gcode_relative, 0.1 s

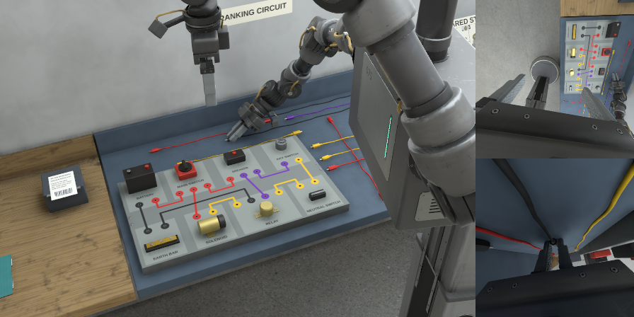R 386 -672 16, 74 19 -65, -25 97 0, 13. L 450 -81 590, 0 0 -100, 0 -100 0, 110. Base. Camera 454 837 1135, -4 -78 -63, -99 10 -5

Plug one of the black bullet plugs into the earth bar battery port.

T1 G91 G1 X-0.9 Y1.8 Z10.8 A0.0 B0.0 C0.0 S0.2
